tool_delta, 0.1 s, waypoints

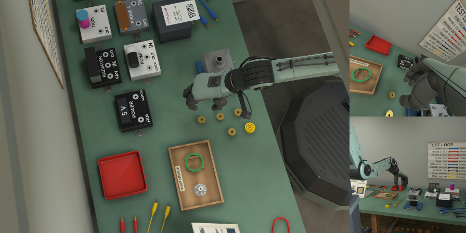R 103 1472 589, 0 100 0, -98 0 19, 40, tips 19 26 149, 31 85 150, 9 86 149, -13 48 80. Base. Camera 1591, 1 94 35, 100 -1 0

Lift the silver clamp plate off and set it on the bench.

R478498458501501499500t500500500m500499500r500500500 B500500500
